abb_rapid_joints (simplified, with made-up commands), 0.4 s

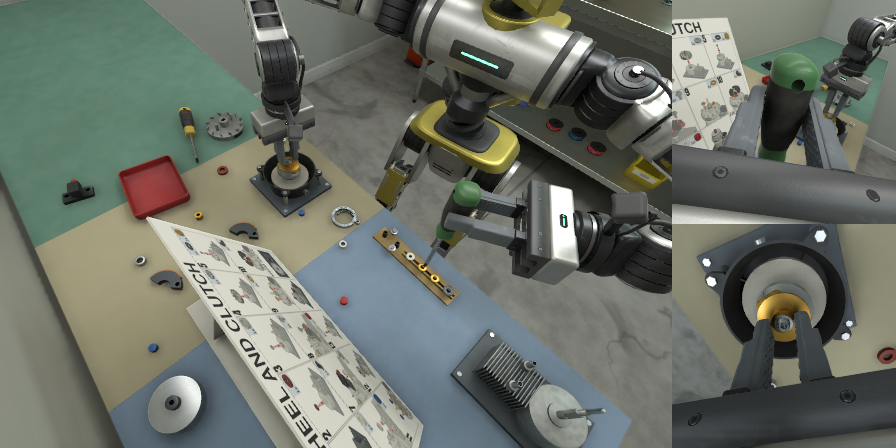R joints 115 55 -116 115 -79 80 -17, 399 -230 92, 0 0 -100, 96 -30 -1, 19. L joints 69 72 -63 115 -25 31 -66, 455 130 281, 34 -94 -6, -94 -34 0, 31. Torso joints 385. Base. Camera 742 151 594, -46 -32 -83, -63 77 5
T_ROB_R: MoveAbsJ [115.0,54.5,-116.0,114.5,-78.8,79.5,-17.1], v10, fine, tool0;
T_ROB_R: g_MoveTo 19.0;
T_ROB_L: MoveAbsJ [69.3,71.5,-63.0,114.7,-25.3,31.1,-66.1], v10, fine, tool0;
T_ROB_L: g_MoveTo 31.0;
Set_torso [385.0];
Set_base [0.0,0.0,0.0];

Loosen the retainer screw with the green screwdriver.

T_ROB_R: MoveAbsJ [118.1,53.6,-119.6,114.8,-77.8,77.6,34.0], v40, fine, tool0;
T_ROB_L: MoveAbsJ [69.5,71.5,-63.0,114.7,-25.3,31.2,-65.9], v10, fine, tool0;
T_ROB_L: g_MoveTo 0.0;
Set_torso [384.0];
Set_base [0.1,0.0,0.0];
